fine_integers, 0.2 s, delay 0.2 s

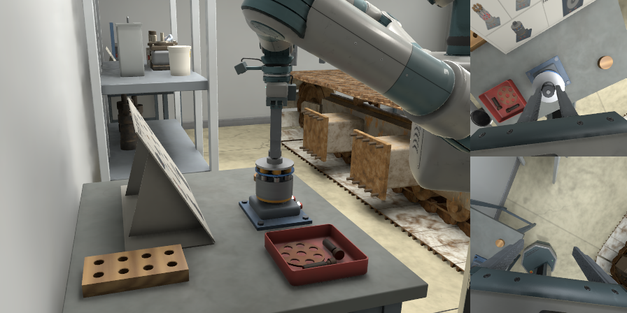R 441 -459 333, 0 0 -100, -64 -77 0, 128. L 457 110 170, 0 1 -100, 18 -98 -1, 38. Base. Camera 291 1117 470, 24 -92 -30, -97 -25 -1
44115,-45868,33264,-29489,10746,-37,12800,45749,11000,16972,-31221,-2800,5,3762,0,0,0

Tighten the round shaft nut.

44113,-45876,33266,-29488,10746,-37,12800,45755,10983,17036,-26281,-17108,62,3762,3,10,0
